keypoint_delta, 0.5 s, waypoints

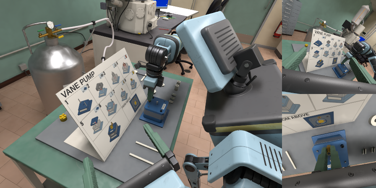R 85 469 578, 1 100 -1, 37 1 93, 9. L -15 257 164, -40 16 90, 85 -32 43, 110. Base. Camera 588, 5 62 78, 100 -9 0

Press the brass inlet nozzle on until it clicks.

R500520500504501508498501492 L500500500 B500500500
